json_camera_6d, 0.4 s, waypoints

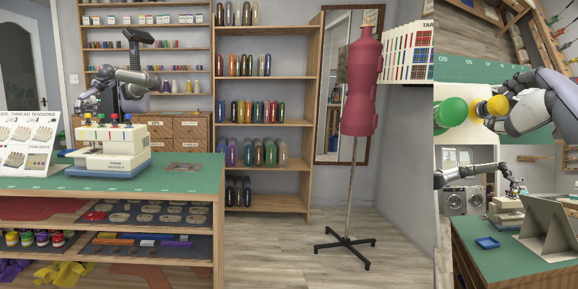R -555 -132 1231, 1 98 21, -82 13 -55, 36, tips 13 15 104, 20 63 105, 5 63 105, -8 34 55. Base. Camera 388, 0 -98 -21
{"arm": {"position": [-0.555, -0.132, 1.231], "rotation": [0.566, 0.173, -0.806, -0.824, 0.127, -0.552], "gripper": 0.036, "thumb": [0.013, 0.015, 0.104], "index": [0.020, 0.063, 0.105], "middle": [0.005, 0.063, 0.105], "ring": [-0.008, 0.034, 0.055]}, "base": [0.000, 0.000, 0.000]}

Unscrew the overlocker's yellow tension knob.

{"arm": {"position": [-0.556, -0.132, 1.231], "rotation": [-0.216, 0.207, -0.954, -0.976, -0.038, 0.212], "gripper": 0.026, "thumb": [0.012, 0.020, 0.104], "index": [0.020, 0.058, 0.105], "middle": [0.005, 0.058, 0.105], "ring": [-0.008, 0.034, 0.055]}, "base": [0.000, 0.000, 0.000]}
